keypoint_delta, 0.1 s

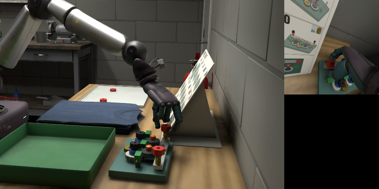R 75 332 968, -2 100 1, 78 2 -62, 39, tips 15 20 125, 24 74 126, 6 74 125, -10 41 61, -22 40 55. Base. Camera 412, 0 24 97, 100 -2 0

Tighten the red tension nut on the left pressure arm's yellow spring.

R500498500494501470509500527t500500500i500500500m500500500r500500502l500500501 B500500500
